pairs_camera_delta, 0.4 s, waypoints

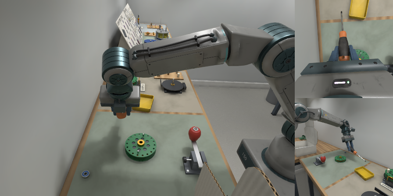R -84 45 614, -8 52 85, 100 2 8, 33. Camera 1348, 6 -83 -55

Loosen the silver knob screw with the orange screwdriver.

position x=+83 y=-58 z=-65 rotation rx=-25.9 ry=+3.1 rz=+1.3 grip=-33
